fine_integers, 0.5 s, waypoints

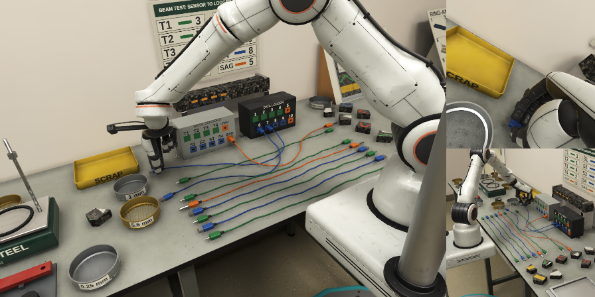R 616 425 32, 1 3 -100, 98 -18 0, 9, tips 22 53 175, 33 84 177, 9 83 176, -14 58 84, -30 57 76. Base. Camera -234 552 539, 80 -34 -49, -44 -90 -9
61596,42454,3159,-24011,-19953,-380,906,2197,5314,17453,3306,8367,17677,872,8333,17610,-1357,5772,8423,-2997,5747,7624,0,0,0

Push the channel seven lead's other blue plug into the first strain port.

61027,40194,8131,-26669,-16297,-424,0,2411,7526,16645,3113,7204,17279,778,7138,17211,-1410,5996,8043,-3006,5864,7331,12,5,3
